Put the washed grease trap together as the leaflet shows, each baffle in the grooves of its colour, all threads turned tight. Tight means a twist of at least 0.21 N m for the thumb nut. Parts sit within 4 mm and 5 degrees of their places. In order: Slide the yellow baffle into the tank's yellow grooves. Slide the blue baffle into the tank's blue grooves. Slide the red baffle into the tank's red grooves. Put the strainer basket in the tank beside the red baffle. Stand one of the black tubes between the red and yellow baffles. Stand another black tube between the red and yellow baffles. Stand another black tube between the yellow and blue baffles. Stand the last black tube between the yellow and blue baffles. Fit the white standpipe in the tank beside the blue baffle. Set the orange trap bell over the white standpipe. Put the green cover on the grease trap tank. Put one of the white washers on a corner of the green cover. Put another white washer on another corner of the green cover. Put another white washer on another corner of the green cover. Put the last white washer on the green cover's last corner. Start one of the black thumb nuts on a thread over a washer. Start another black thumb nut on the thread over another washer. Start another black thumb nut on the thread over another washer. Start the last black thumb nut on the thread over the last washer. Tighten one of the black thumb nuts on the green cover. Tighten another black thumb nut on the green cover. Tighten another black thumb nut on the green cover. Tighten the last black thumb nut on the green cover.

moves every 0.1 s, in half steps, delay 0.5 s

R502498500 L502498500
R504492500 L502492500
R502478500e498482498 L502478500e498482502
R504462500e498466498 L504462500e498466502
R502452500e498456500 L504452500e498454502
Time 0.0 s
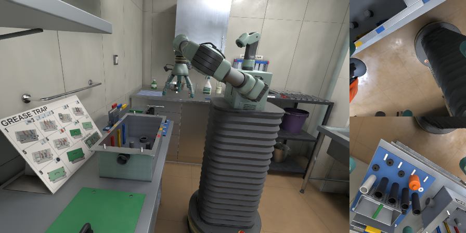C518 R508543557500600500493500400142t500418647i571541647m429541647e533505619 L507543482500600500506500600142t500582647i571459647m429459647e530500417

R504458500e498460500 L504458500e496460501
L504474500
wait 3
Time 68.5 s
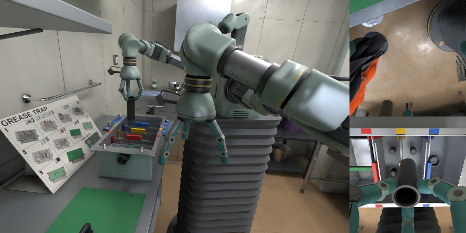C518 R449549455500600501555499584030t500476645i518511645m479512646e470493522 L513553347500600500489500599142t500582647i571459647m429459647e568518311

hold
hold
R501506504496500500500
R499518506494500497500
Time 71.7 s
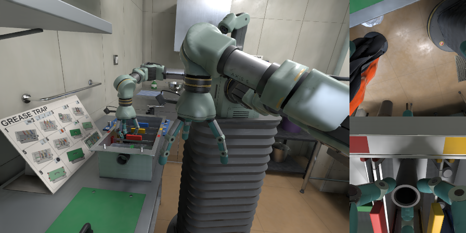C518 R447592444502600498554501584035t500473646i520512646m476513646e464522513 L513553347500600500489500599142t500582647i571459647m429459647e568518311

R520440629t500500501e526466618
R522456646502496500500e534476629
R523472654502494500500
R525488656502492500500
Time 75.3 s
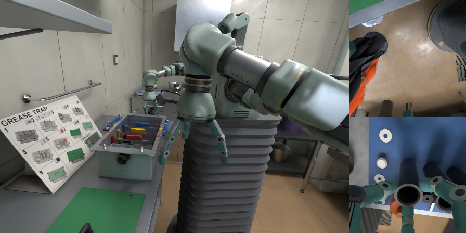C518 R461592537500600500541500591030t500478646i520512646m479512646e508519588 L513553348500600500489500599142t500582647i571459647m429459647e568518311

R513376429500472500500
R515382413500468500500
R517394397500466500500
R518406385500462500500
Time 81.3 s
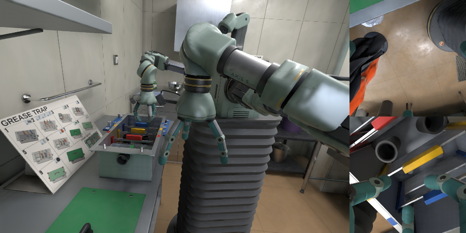C518 R469575459499600501458499591051t500467646i529517646m471517647e468505528 L513553347500600500489500599142t500582647i571459647m429459647e568518311

R493506652500548500500
R493510652500548500500
R493512652500548500500
R491518652500548500500
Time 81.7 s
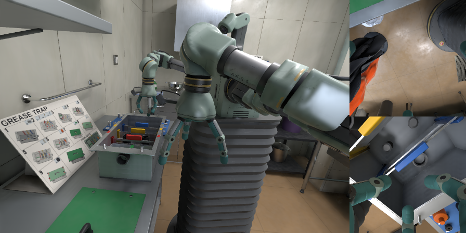C518 R467572481500600501474499597051t500467646i529517646m471517647e476503550 L513553347500600500489500599142t500582647i571459647m429459647e568518311

R492522650500546500500
R492528648500544500500
R490534646500540500500
R491542638500534500500
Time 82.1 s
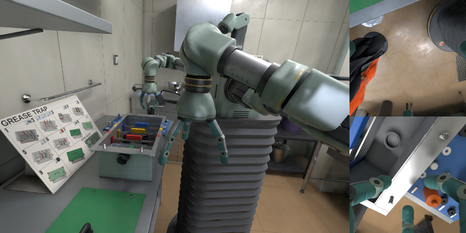C518 R466573504500600500499500600051t500467646i529517646m471517647e489506570 L513553347500600500489500599142t500582647i571459647m429459647e568518311

R491548624502528500500
R492546596502520500500
R496538568502514500500
R497524538
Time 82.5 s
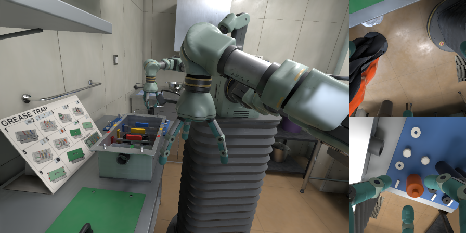C518 R464576527500600500523500597051t500467646i529517646m471517647e505511585 L513553348500600500489500599142t500582647i571459647m429459647e568518311

R500512518
hold
hold
hold
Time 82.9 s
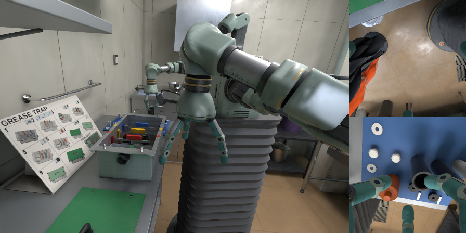C518 R463583547500600500539500592051t500467646i529517646m471517647e516517592 L513553348500600500489500599142t500582647i571459647m429459647e568518311

R504518500500500502500t500503500i497498500m504497500
R504536499t500504500i496497500
R504536499m504497500
Rt500504501i496498500m505497500
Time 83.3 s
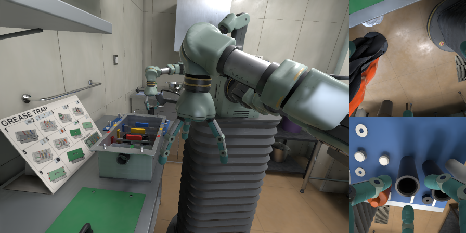C518 R462586551500600500542500591051t500467646i529517646m471517647e518518593 L513553348500600500489500599142t500582647i571459647m429459647e568518311

R502508500t500504501i496498500m505497500
Rt500504500i496498500m505497500
Rt500506500i496498500m505497500
R502498500t500506500i496498500m501500500
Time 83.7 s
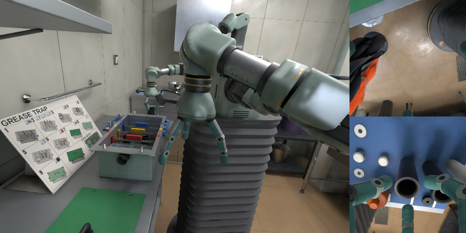C518 R462588551500600500542500591046t500469646i527516646m474515647e518519593 L513553348500600500489500599142t500582647i571459647m429459647e568518311

Rt500512495i485491493m515491492
R502496500t500523487i471483481m530483480
R502480500t500532480i462477469m539477467
R502462500t500531481m538478469
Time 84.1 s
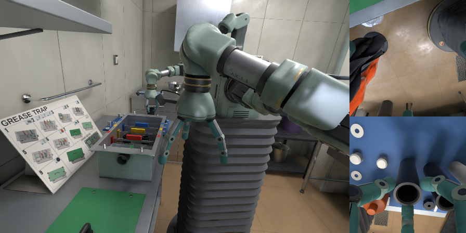C518 R463592551500600500542500591036t500474647i523513646m479512647e518520593 L513553348500600500489500599142t500582647i571459647m429459647e568518311

R501442494i464478471
R500430484t500530482
R497414461
R493402439e459452475
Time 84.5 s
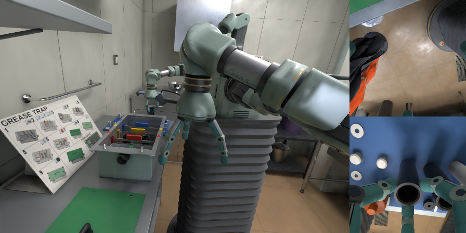C518 R463592551500600500542500591031t500477646i521513646m480511646e518520593 L513553348500600500489500599142t500582647i571459647m429459647e568518311

R490394414
R488392398500502500500
R490396386500504500500
R489402378500506500500
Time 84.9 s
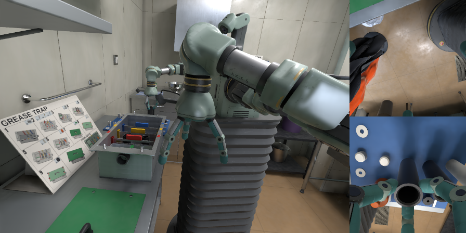C518 R462585551499600500542500591030t500478646i520513645m481511646e518518593 L513553348500600500489500599142t500582647i571459647m429459647e568518311

R490414370500508500500
R489424364500508500500
R489440358500510500500
R490454352500510500500
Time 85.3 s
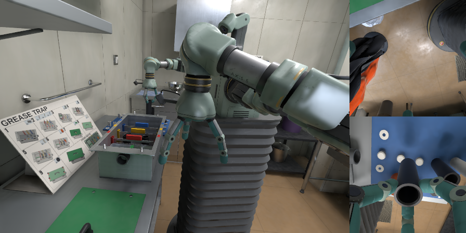C518 R461570540499600500542500591030t500478646i520513645m481511646e511511589 L513553348500600500489500599142t500582647i571459647m429459647e568518311

R488468349498510500500
R485480347498510500500
R478492348498510500500
R474502350500510500500
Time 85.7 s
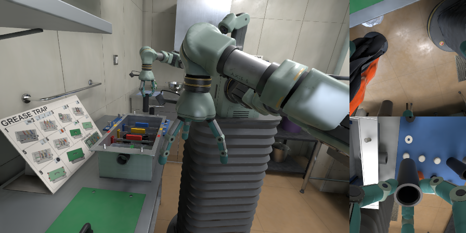C518 R458557521499600500545500589030t500478646i520513645m481511646e499502578 L513553348500600500489500599142t500582647i571459647m429459647e568518311

R472508353500508500500
R473510362
R478508386498504502500
R486506416498504502500
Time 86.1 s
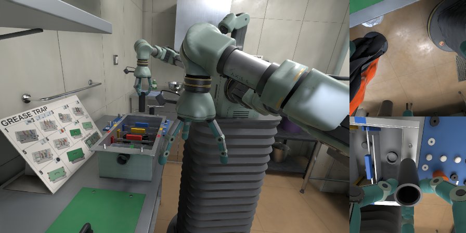C518 R456551498499600501550500587030t500478646i520513645m481511646e485496562 L513553347500600500489500599142t500582647i571459647m429459647e568518311

R494502451
Rm538479469
hold
hold
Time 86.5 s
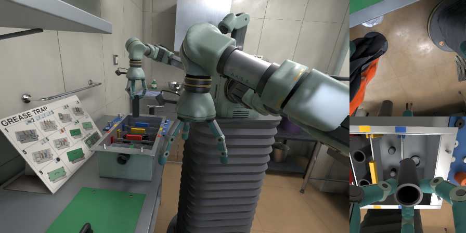C518 R451552475500600501554499584030t500478646i520513645m481511646e474496541 L513553347500600500489500599142t500582647i571459647m429459647e568518311

hold
hold
R500508500
R500522500500500498500
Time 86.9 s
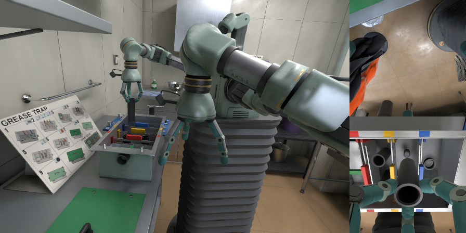C518 R449553464500600501555500583030t500478646i520513645m481511646e471496531 L513553347500600500489500599142t500582647i571459647m429459647e568518311

R500546500
R500568502
R502590502
R502604502
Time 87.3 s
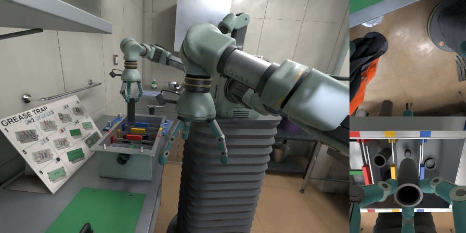C518 R449553464499600500555500583030t500478645i520513645m481512646e471496531 L513553347500600500489500599142t500582647i571459647m429459647e568518311

R504606502
R504602502
R504586502
R504572502
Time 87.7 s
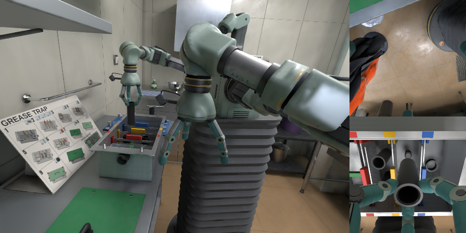C518 R448558463500600500555499583030t500478645i520513645m481512646e470500530 L513553347500600500489500599142t500582647i571459647m429459647e568518311

R504566502
R502566502
R502560502
R502550502
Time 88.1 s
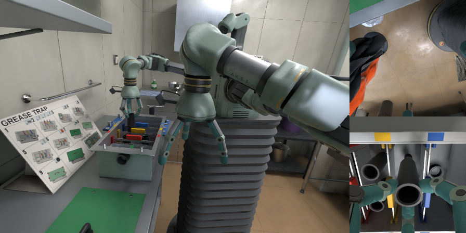C518 R448574463500600501555499583030t500478645i520513645m481512646e468510531 L513553347500600500489500599142t500582647i571459647m429459647e568518311

R502532502
hold
hold
hold
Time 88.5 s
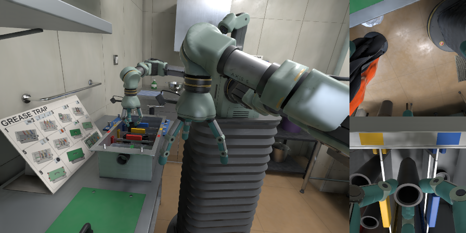C518 R449586463500600501555499583030t500478645i520513645m481512646e467517531 L513553347500600500489500599142t500582647i571459647m429459647e568518311

hold
Rt500516493i479487489m522488488
R502494502t500499500i499500500m501500500
R502478502t500498500i501500500m499500500
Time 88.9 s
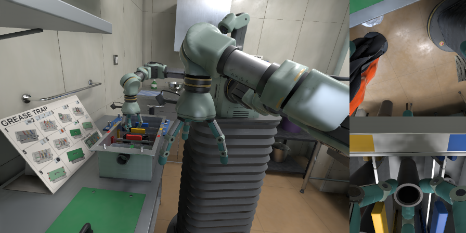C518 R448592464500600501555499583030t500478645i520513645m481512646e467521530 L513553347500600500489500599142t500582647i571459647m429459647e568518311

R501462504t500497500i502501500m498501500
R505444511t500497500i502501500m498501500
R507434525500504500500t500493500i506503500m493504500
R512426552500510500500t500493500i506503500m493504500
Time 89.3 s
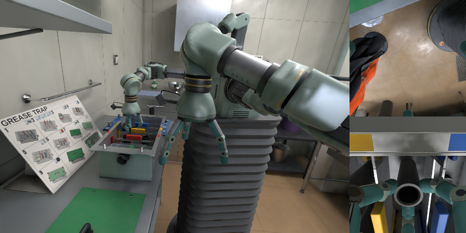C518 R449592464500600501555499583030t500478645i520513646m481512646e467522530 L513553347500600500489500599142t500582647i571459647m429459647e568518311

R518422581500516500500
R523426608500524500500
R526432628500532500500i501500500
R527448642500538500500
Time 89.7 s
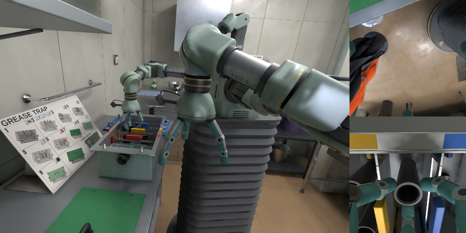C518 R449588464500600501555499583037t500474646i523514646m478513646e467519531 L512553347500600500489500599142t500582647i571459647m429459647e568518311

R526462650500542500500
R525478654500544500500
R523492656500546500500
R523504656500548500500
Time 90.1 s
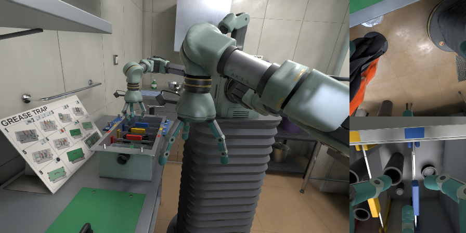C518 R450577473500600500560500580050t500467646i529517646m472517646e470512540 L513553347500600500489500599142t500582647i571459647m429459647e568518311

R523514656500550500500
R521520656502548500500
R521526656502548500500
R521528654500544500500
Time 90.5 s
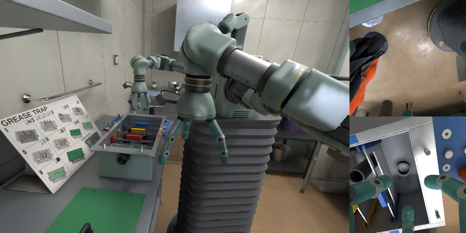C518 R454571495500600500576500565051t500467646i529517646m471517646e481509560 L513553348500600500489500599142t500582647i571459647m429459647e568518311

R521532654500542500500
R522534652500538500500
R522536652502534500500
R521540642502526500500
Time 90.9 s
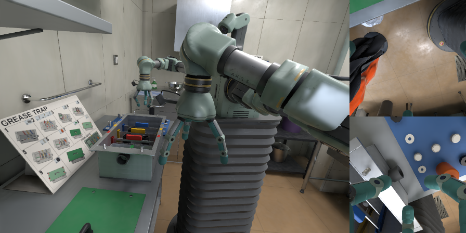C518 R457572518500600500590500544051t500467646i529517646m471517646e496512578 L513553348500600500489500599142t500582647i571459647m429459647e568518311

R519540625500520500500
R515538594
R510534564
R508524535
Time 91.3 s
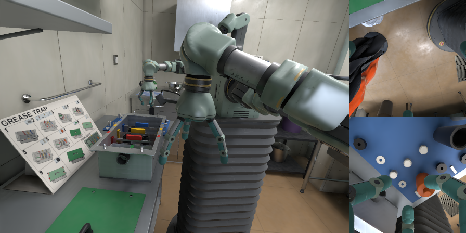C518 R460577542500600500597500523051t500467646i529517646m471517646e512517590 L513553348500600500489500599142t500582647i571459647m429459647e568518311

R504512517502500500500
hold
hold
hold
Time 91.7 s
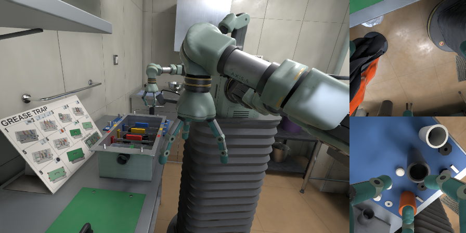C518 R463583562500600500599500510051t500467646i529517646m471517646e525521596 L513553348500600500489500599142t500582647i571459647m429459647e568518311

R502516498t500503500i497498500m503498500
R502532496i496498500m504497500
R502534496t500503500
Rt500503500i496498500m504497500
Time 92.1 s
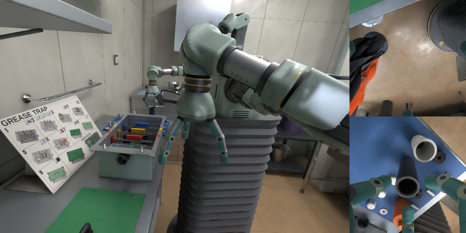C518 R464587566500600500600500510051t500467646i529517646m471517646e527522597 L513553348500600500489500599142t500582647i571459647m429459647e568518311

Rt500503501i497498500m504498500
Rt500503501i497498500m504498500
Rt500504500i497498500m504498500
Rt500505500i497498500m504498500
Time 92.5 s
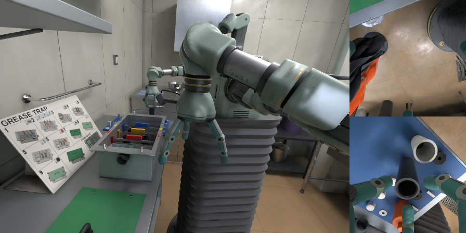C518 R464588566500600500600500510046t500469646i527516646m473516646e527522597 L513553348500600500489500599142t500582647i571459647m429459647e568518311

Rt500505500i496498500m501499500
R502494500t500506498i492495497m508495497
R502480500t500518491i477486487m524486486
R502462500t500529482i465479473m536479472
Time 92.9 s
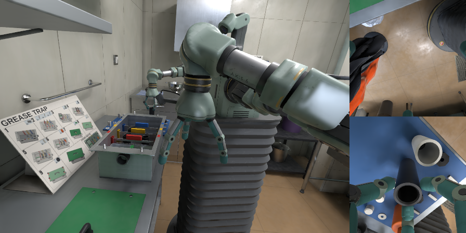C518 R464591566500600500600500510038t500472647i523514646m478513646e526523597 L513553348500600500489500599142t500582647i571459647m429459647e568518311

R503444494t500531481i463478470m538478469
R504430482500502500500
R503416458i464478471
R500404432500502500500e462466483
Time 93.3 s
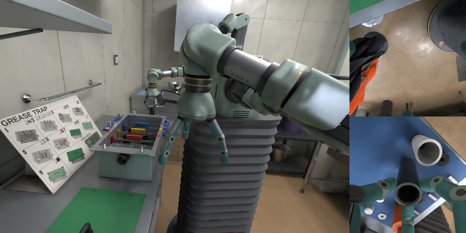C518 R464591566500600500600500510033t500475647i521513647m479512647e526523597 L513553348500600500489500599142t500582647i571459647m429459647e568518311

R502400405500504500500
R502402385
R504410373500506500500
R503418365500506500500
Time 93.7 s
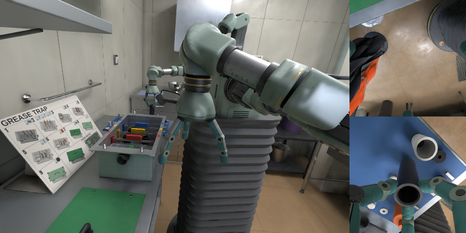C518 R464585565500600500600500510030t500478645i520512645m481511646e527522597 L513553348500600500489500599142t500582647i571459647m429459647e568518311

R503426359500508500500
R504434355
R504442351500508500500
R505450349500508500500
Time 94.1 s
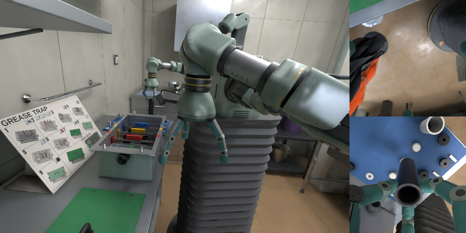C518 R463571553500600500600500508030t500478645i520512645m481512646e521517594 L513553348500600500489500599142t500582647i571459647m429459647e568518311

R509458348500508500500
R511466346498508500500
R517476347498508500500e407474386
R521484345
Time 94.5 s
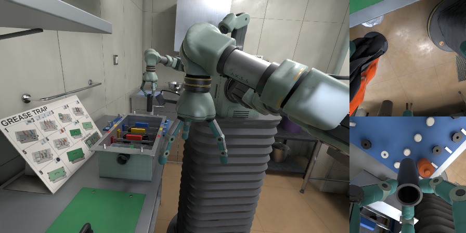C518 R463559532499600501600500504030t500478645i520512645m481512646e507510586 L513553348500600500489500599142t500582647i571459647m429459647e568518311

R529494346500506500500
R535502349500506500500
R538508354
R537510362498506500500
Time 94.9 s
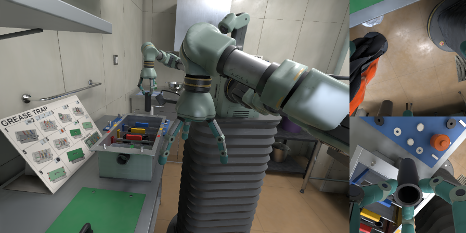C518 R463553509499600501600501500030t500478645i520512645m481512646e491504572 L513553348500600500489500599142t500582647i571459647m429459647e568518311

R528506387
R521502414
R512498449
hold
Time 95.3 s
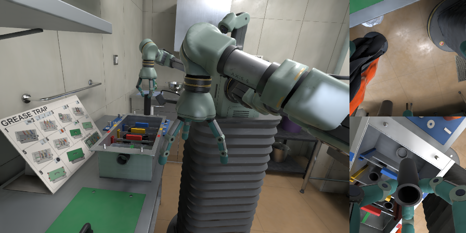C518 R466551485500600501600501497030t500478645i520512645m481512646e478502553 L513553347500600500489500599142t500582647i571459647m429459647e568518311

hold
Rt500529483m538479470
hold
hold
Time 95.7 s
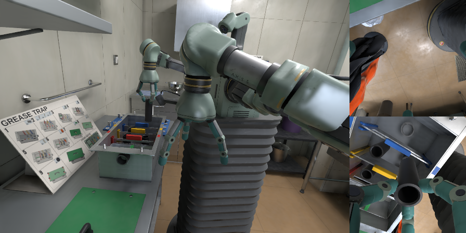C518 R471553466500600501600500494030t500478645i520512645m481512646e470502535 L513554347500600500489500599142t500582647i571459647m429459647e568518311

R502508502498500498500
R502522502
R500546504
R500570504
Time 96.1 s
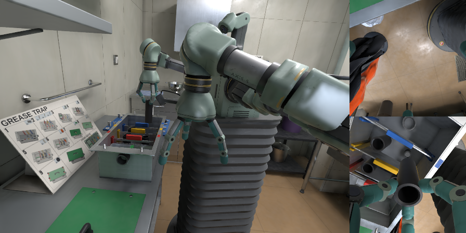C518 R471553463500600501600500494030t500478645i520512645m481512646e469502532 L513553348500600500489500599142t500582647i571459647m429459647e568517311

R500590504
R502604502
R504606502
R504602502498500500500
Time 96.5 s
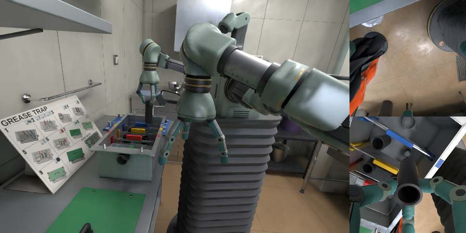C518 R471554462500600500600500494030t500478645i520512645m481512646e469503532 L513553347500600500489500599142t500582647i571459647m429459647e568518311

R504586502
R502572502
R504566502
R502566502
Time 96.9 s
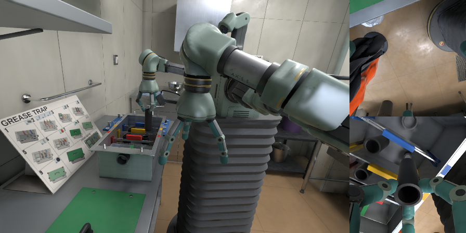C518 R471566463501600500600499494030t500478645i520512645m481512646e468512533 L513553347500600500489500599142t500582647i571459647m429459647e568517311

R504560502i463479471
R502550502
R502530502
hold
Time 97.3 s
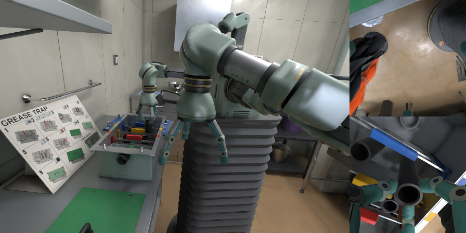C518 R471580463501600499600499494030t500478645i520512645m481512646e467522533 L513553347500600500489500599142t500582647i571459647m429459647e568518311

hold
hold
hold
Rt500522488i470483480m531483479
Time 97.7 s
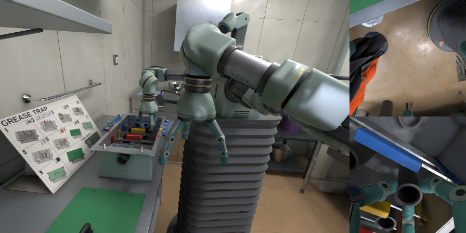C518 R471590463501600499600499494030t500478645i520513645m481512646e468528533 L513553347500600500489500599142t500582647i571459647m429459647e568518311

R502494502t500508497i489493495m512494495
R502478502t500499500i501500500m499500500
R501462504t500498500i501501500m498501500
R502446512t500497500i502502500m498501500
